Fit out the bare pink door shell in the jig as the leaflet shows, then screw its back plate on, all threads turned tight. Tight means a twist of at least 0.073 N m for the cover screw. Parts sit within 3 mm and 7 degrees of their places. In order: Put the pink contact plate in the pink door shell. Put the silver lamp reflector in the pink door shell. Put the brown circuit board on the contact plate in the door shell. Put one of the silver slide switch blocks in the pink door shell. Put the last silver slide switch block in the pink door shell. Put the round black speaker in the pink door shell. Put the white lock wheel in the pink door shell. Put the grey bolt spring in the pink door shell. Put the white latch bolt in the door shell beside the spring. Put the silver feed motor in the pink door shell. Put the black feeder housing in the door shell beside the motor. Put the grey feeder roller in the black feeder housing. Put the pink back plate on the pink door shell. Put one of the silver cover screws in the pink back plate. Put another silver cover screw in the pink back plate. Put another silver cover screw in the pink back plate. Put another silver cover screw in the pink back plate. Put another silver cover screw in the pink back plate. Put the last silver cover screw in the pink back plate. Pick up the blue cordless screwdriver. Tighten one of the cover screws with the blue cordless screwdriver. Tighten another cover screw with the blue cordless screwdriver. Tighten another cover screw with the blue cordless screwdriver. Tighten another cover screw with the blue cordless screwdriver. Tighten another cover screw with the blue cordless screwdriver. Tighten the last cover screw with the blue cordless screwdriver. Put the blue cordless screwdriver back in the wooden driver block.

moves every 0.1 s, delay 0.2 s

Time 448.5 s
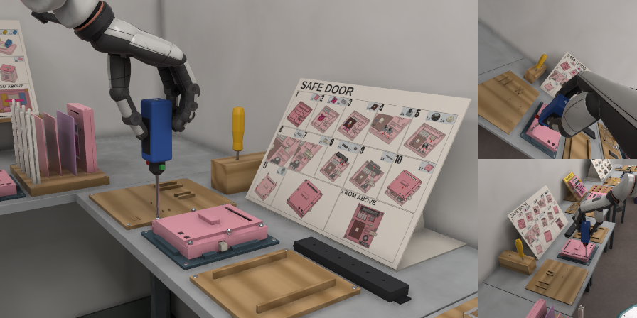C514 R463538467513598512577482562037t522538676i530596677m506597677r482591673l460594655e340442411

R498507501
hold
R499506500500501501500
hold
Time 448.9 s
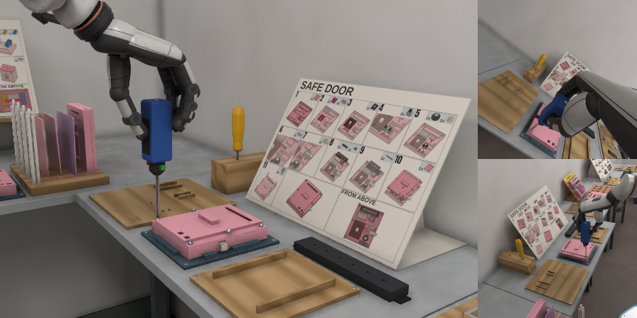C514 R463539467513598511577482562037t522538676i530596677m506597677r482591673l460594655e340442411

R498507500
hold
hold
R499506501499501500500
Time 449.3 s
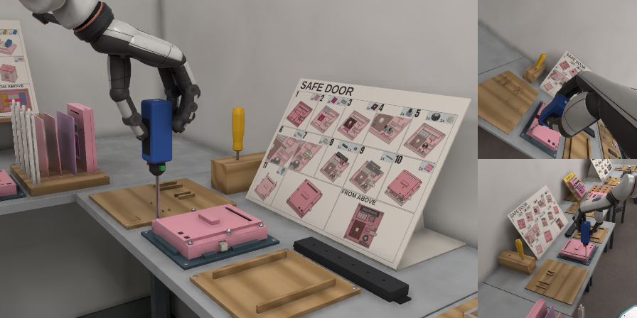C514 R463539467513598512577482561037t522538676i530596677m506597677r482591673l460594655e340442411

hold
R499507500
hold
Rt503528492m500487496
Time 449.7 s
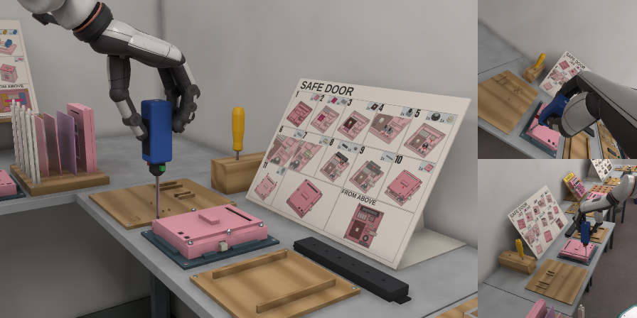C514 R463539467514598511578482560037t521538676i530596677m506597678r482591673l460594655e340442410

R498506500500501501500
R500499500500500500500t508528492
Rt511529492i499487496m499485495
Rt514531491i499488497
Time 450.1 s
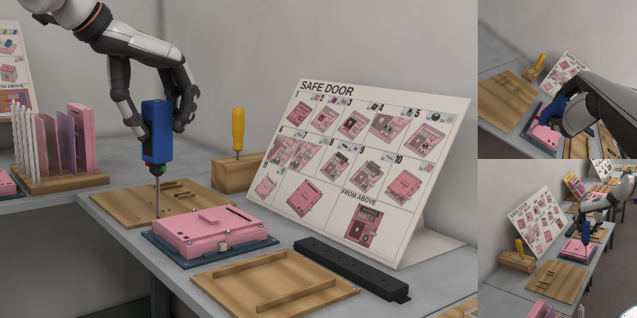C514 R462539467513598511577482561037t514537676i530593677m507598678r482591673l460594655e340442410

hold
Rt518532491i499491498
hold
R500501501500501500500i499488496m501487495
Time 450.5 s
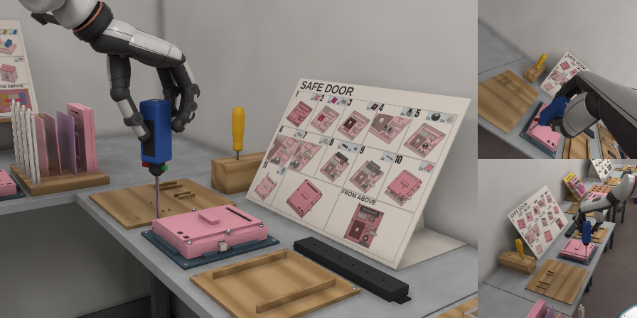C514 R463539467514598511577482562037t515537676i530592677m505597678r482591673l460594655e340442411

R500500501500496500500
R500500500500490500500
R500500499501487500500t508530491i498486496
R500500500501488500500
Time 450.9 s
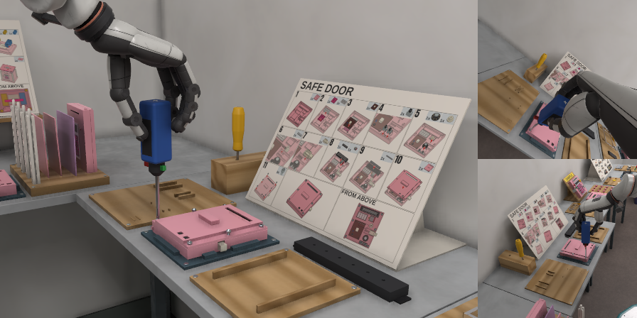C514 R463539467512599511571483568037t523538676i531595677m504596678r482591673l460594655e342441412

R500499500501493500500
Rt501529492i499484496m501490497
hold
hold
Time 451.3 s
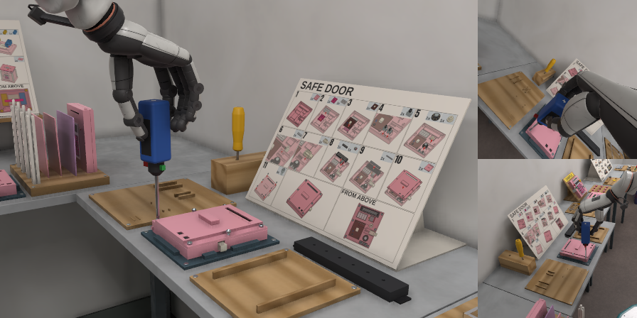C514 R463539466511598514563483576036t527538676i530596678m504595677r482591673l460594655e346441413

R499498500500500500500t499528491i499483495m502489496
R499497500500498500500
R500497500501495500500
R500498500501492500500
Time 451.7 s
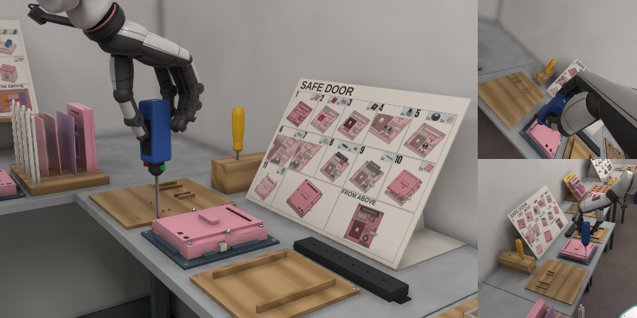C514 R463539466511599513562483576036t525538677i530596678m505596678r482591673l460594655e346441413

R500498500500490500500
R500498500500491500500t499528492
R500498500501495500500
R500496500
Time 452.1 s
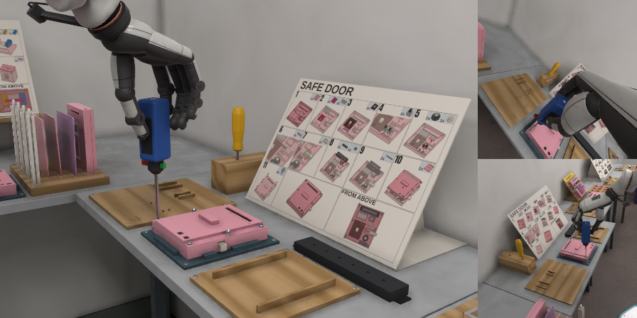C514 R463538466509598515551483584036t525538677i530596677m505596678r482591673l460594655e350440414

Rt499529491
hold
hold
R499497500
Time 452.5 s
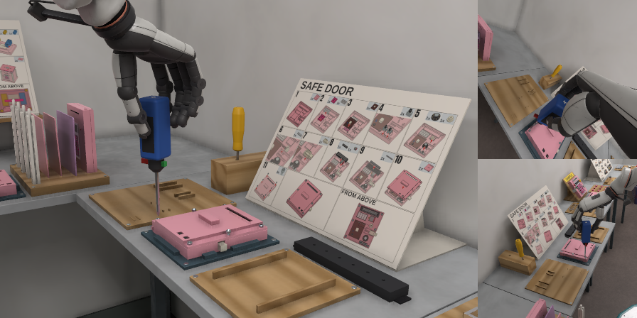C514 R463537466509598516550482585036t523538677i530595677m505596678r482591673l460594655e351440414

R500495499
R505492497499503500500
R512491494499507500500
R522492490500513500500t499529491
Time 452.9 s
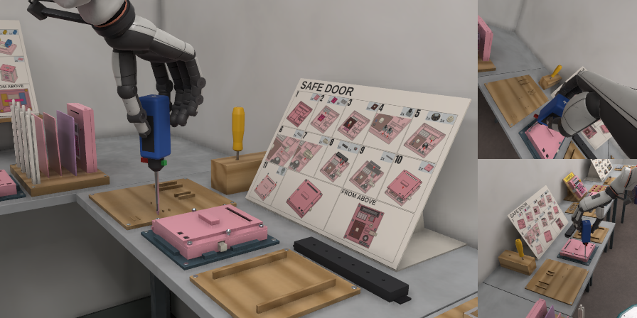C514 R463536466509598516550482584036t523538677i530595677m505596678r482591673l461594655e350440414

R533494484500519500500
R542497479499525501500
R548499476498528500500
R544500479498526499500
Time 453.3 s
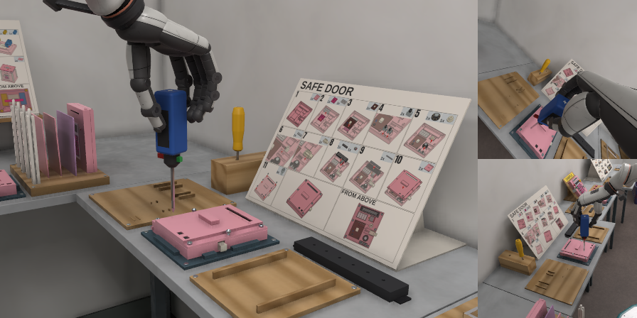C514 R475534460511599513569483571037t522538677i530595677m505597678r482591673l461594655e354440415

R536500483499522499500
R524499489499515498500
R514499493499508497500
R505499498499503498500
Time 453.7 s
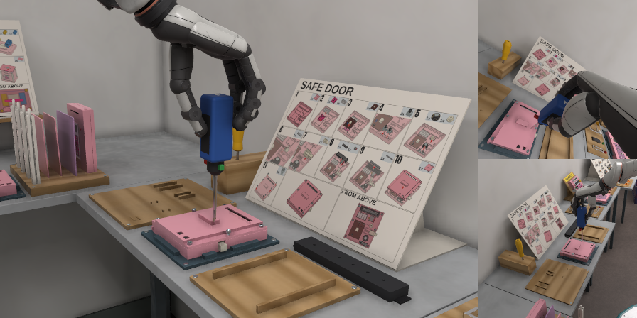C514 R494535451512599508591486540037t521538677i530595677m505597678r482591673l461594655e362440416

R501499500499501499500
hold
R499498500499500499500
hold
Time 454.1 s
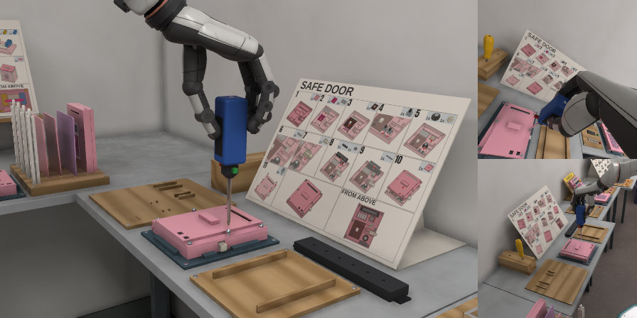C514 R496535450514599506591485537037t521538677i530595677m505597678r482591673l461594655e362440416

hold
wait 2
R498499500
hold
hold
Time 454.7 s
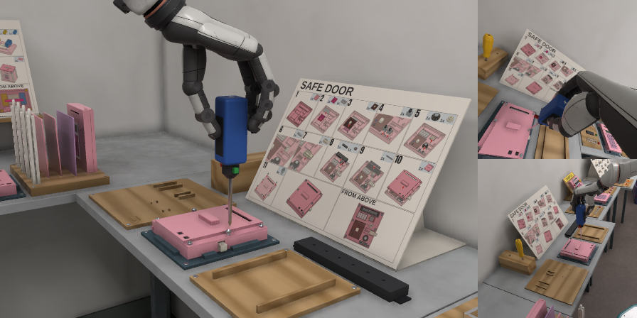C514 R495535450514599506591484537037t521538677i530595677m505597678r482591673l461594655e362440416

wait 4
R498499500
R498501500
R498502500
R499502500
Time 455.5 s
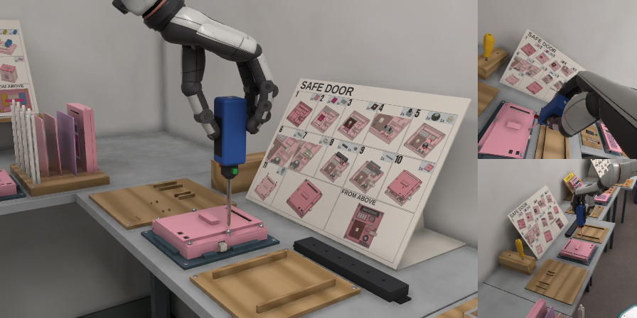C514 R495536450514599506591484537037t521538677i530595677m505597678r482591673l461594655e362440416

R499502500
R499501500
R499501500
Ri499485496m502487495
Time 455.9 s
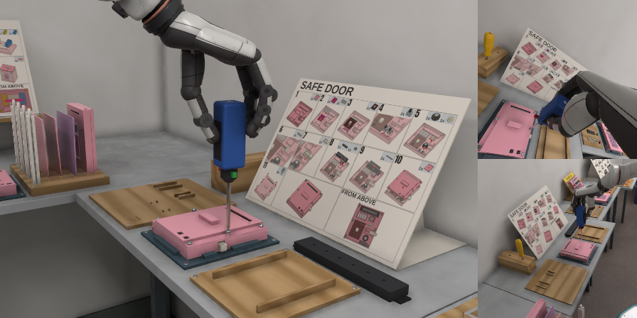C514 R495537450514599506591485537037t521538677i530595677m505597678r482591673l461594655e362440416

R499501500
R499502500
R499498500
hold
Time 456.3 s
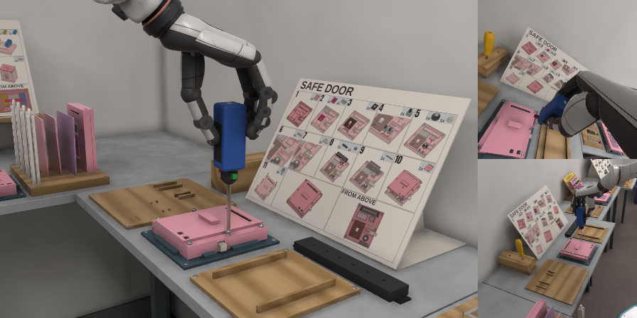C514 R495537450515599506591484537037t521538677i530595677m505597678r482591673l461594655e363440416

hold
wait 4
R499501501
R499504500
R499506500500501500500
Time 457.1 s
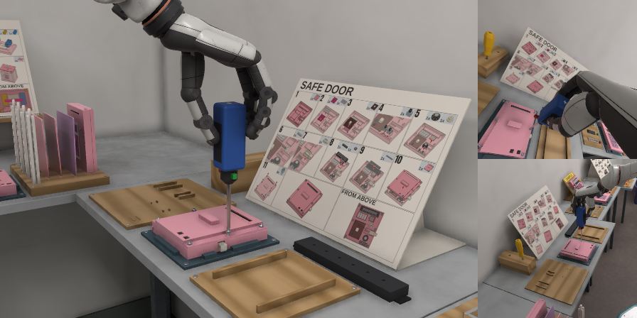C514 R495537450515599506591484537037t521538677i530595677m505597678r482591673l461594655e363440416

R499507500
hold
hold
hold
